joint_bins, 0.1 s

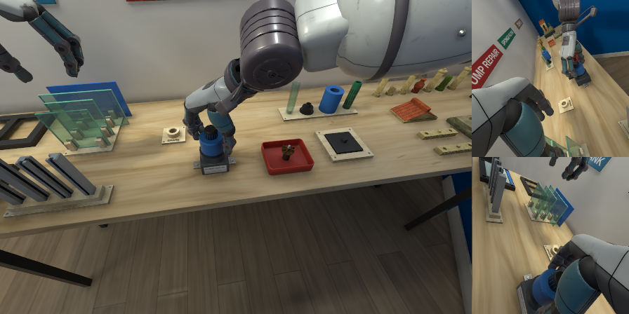R joints 149 33 -110 126 77 -44 44, 577 84 943, 1 -2 -100, 53 85 -1, 71, tips 21 12 153, 29 104 155, 6 104 154. L joints 147 81 -93 105 122 -79 -38, 614 417 1085, 0 0 -100, -42 91 0, 64, tips 21 -16 153, 30 -100 155, 5 -100 155. Torso joints 320. Camera 245 5 1266, 65 4 -75, 7 -100 0

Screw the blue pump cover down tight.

121 130 134 123 149 128 89 153 128 128 128 128 128 128 128 128 128 128 128 128 128 128 128 128 137 128 128 128 128 128 128 128 128 128 129
